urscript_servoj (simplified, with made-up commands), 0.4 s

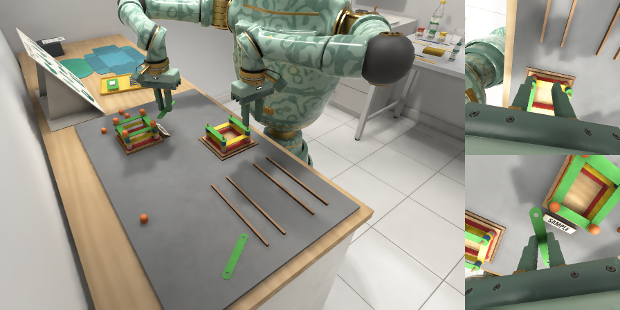R joints 112 47 -103 115 -115 100 13, 450 -198 120, 0 -1 -100, 40 -92 0, 17. L joints 108 28 -95 125 127 -102 20, 366 73 126, 0 -1 -100, 95 -31 0, 33. Torso joints 280. Base. Camera 941 446 550, -61 -48 -63, -60 80 -2
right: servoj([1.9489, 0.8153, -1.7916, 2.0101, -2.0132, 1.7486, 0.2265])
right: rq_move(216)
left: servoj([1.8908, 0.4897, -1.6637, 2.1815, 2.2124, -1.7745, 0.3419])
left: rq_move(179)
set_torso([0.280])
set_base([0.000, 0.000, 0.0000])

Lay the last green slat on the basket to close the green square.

right: servoj([1.8753, 0.5991, -1.6839, 2.1404, -2.0581, 1.7880, 0.7933])
right: rq_move(232)
left: servoj([1.8874, 0.5834, -1.6604, 2.1780, 2.2238, -1.8001, 0.2583])
set_base([0.000, 0.000, -0.0001])
